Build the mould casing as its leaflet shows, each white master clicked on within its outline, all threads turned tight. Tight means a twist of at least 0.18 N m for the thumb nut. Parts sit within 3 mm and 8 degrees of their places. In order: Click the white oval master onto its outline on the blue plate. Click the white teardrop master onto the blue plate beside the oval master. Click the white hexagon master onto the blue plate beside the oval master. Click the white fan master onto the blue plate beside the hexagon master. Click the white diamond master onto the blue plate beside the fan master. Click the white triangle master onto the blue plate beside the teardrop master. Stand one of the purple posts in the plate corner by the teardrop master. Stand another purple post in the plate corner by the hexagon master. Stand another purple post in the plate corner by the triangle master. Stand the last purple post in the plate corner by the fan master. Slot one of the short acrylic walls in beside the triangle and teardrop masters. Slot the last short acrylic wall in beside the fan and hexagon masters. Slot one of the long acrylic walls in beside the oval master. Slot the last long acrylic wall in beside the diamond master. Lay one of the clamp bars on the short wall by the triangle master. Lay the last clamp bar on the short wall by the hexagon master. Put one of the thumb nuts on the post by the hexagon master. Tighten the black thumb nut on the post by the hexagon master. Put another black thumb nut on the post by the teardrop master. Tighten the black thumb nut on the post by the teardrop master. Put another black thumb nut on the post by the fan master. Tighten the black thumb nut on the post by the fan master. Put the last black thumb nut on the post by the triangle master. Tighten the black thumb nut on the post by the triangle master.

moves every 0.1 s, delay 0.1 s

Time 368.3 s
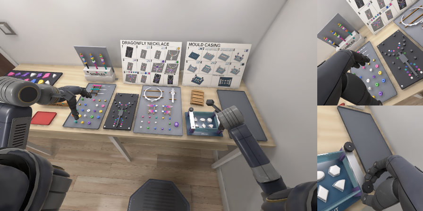C554 R584647324499600500582501557028t514525624i524567625m507568625r490540561l478541555e597622242 L417610328500600499492499400096t515512623i521394624m504394625r487393622l472396602e391607246

R501499498501454500500r500500502l500500502
R500500498501451500500r500500502e530470465
R500500498501451501500r500500502
R500500498500451501500r500500502l500500501
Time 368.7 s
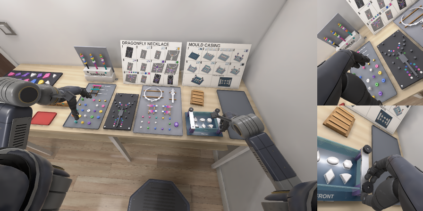C554 R584647324500600499534500594028t515525624i524568625m507568625r490540563l478541557e607613229 L417610328500600500492500400096t515512623i521394624m504394625r487393622l472396602e391607246

R500499498501453501500r500500502l501498502
R501498499501455501500
R501498500501457501500l501499501e516475513
R501498500501458501500
